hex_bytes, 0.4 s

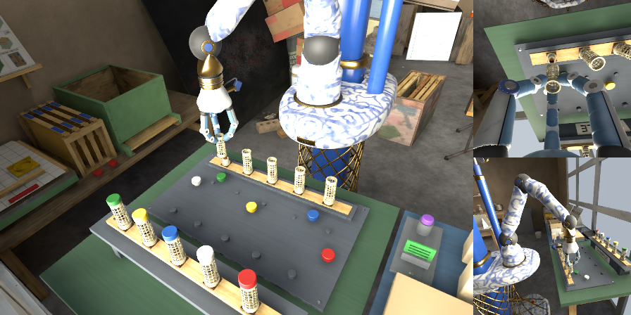R -89 447 700, 0 100 0, 29 0 -96, 18, tips 0 -16 146, 16 9 146, -15 9 146. Base. Camera 566, -5 60 80, 100 9 0

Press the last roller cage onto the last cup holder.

82D7E381F80B80A800F9C800800800800800800800800800800800800
